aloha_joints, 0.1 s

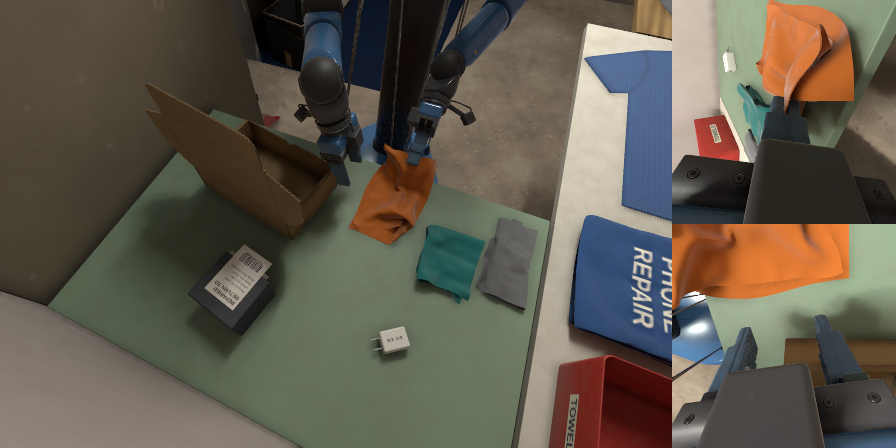R joints -28 25 82 13 -101 -61, 522 72 98, -1 24 -97, 100 4 0, 60. L joints -14 -33 119 -28 -31 -57, 416 190 70, 86 4 -51, -51 -3 -86, 3. Torso joints 703. Base. Camera 944 262 702, -41 -23 -88, -44 90 -2
[-0.237, -0.574, 2.080, -0.484, -0.545, -0.999, 0.03, -0.483, 0.440, 1.435, 0.227, -1.762, -1.073, 0.64, 0.703, 0.000, 0.000, 0.000]

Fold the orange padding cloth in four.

[-0.201, -0.506, 2.150, -0.273, -0.785, -1.214, 0.00, -0.483, 0.440, 1.434, 0.227, -1.762, -1.073, 0.64, 0.703, 0.000, 0.000, 0.000]
